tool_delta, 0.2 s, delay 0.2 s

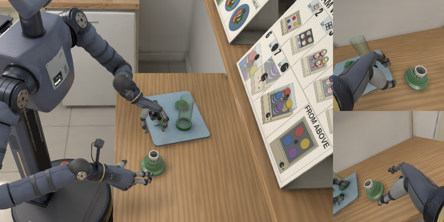R -34 1071 779, 45 58 68, 84 0 -55, 96, tips 15 -9 124, 23 101 126, 6 102 125, -10 40 66, -22 39 59. L 24 1076 981, 15 86 -49, -98 6 -19, 50, tips 15 -14 125, 24 -79 125, 6 -80 125, -10 -41 66, -21 -39 60. Base. Camera 1175, 5 70 71, 100 -7 0

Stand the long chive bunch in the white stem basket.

R500500500500500500501t500499499i500502499m500500500r500500500l500500500 L474490484510469498499t500500500i500500500m500500500r500500500l500500500 B500500500
